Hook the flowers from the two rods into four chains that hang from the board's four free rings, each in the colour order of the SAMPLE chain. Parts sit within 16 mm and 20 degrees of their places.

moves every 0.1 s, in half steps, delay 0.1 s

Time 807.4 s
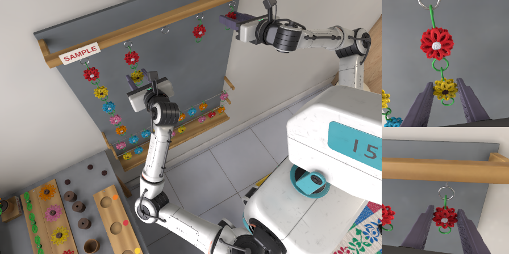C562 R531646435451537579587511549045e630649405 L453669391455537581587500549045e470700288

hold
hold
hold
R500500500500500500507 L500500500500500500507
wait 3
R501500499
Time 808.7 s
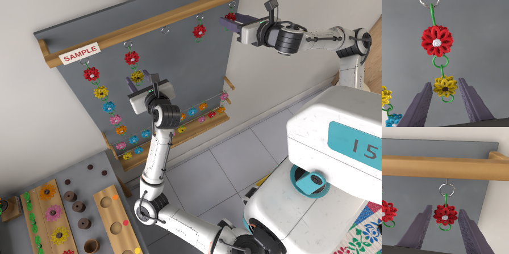C562 R533646432451536579587511549052e632648404 L455669388455537581587500549052e469701286

R522536461 L523530459
R518566465e517514505 L521556465
R514592475500500497500 L514576475
R506604484 L511588488
R501606493500500497500 L508590497
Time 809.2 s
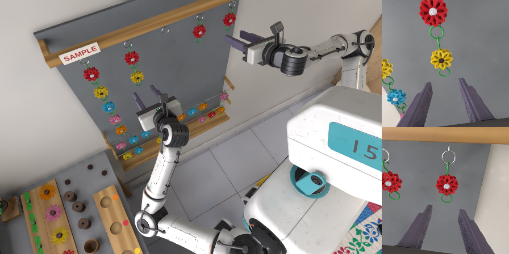C562 R538662423451536579587510549052e635654406 L460683379455537581587500549052e470714275

R498604496 L506590500e518554465
R497604497500500497500 L506588500e522554466
R497604497 L504588501
R497604497501500499500 L503588503
R497604497503500497500e479536511 L504588504
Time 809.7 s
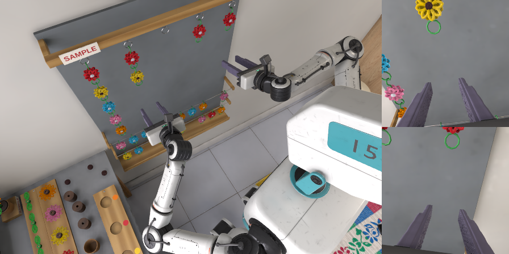C562 R537691422452537579587509549052e632665410 L461707379455537581587500549052e475727265

R497602500 L504588501
R497602500500500497500 L504588501
R497604497 L504588501
R497604497500500497500 L504588501e531536474
R499604499 L504588501
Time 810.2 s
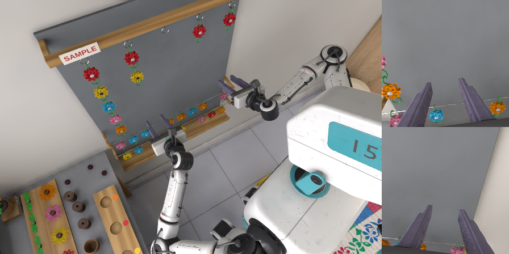C562 R536719422452537580587506549052e625678412 L462731380455537581587500549052e482737256

R499602499500500497500e470548500 L506588503e518516486
R497602497500500497500e467546497 L506588503e532526483
R497604497500500497500 L501588501e540534485
R497604497500500497500 L504588501e538530488
R497604497 L504586501
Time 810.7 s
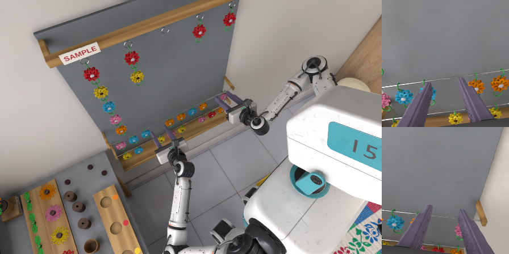C562 R536745421453537580587504549052e619689412 L463753380455537581587500549052e489743252

R497604497501500499500 L504588501
R499602499503500497500 L504588501
R499602499e471552482 L506588503
R496602502500498497500 L503586506
R492602503e486562474 L500586508
